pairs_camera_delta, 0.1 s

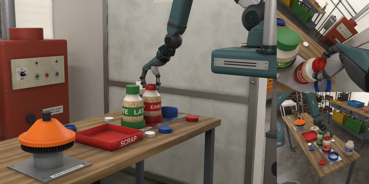R 54 -27 1656, 0 98 18, -73 -12 67, 62, tips 16 6 124, 19 83 125, 3 83 125. Camera 430, 0 -98 -17

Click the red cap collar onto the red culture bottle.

position x=+1 y=-17 z=-7 rotation rx=+0.0 ry=+0.0 rz=-0.1 grip=+8 thumb thumb_x=-1 thumb_y=-2 thumb_z=+0 index index_x=+1 index_y=+6 index_z=+0 middle middle_x=+1 middle_y=+5 middle_z=+0
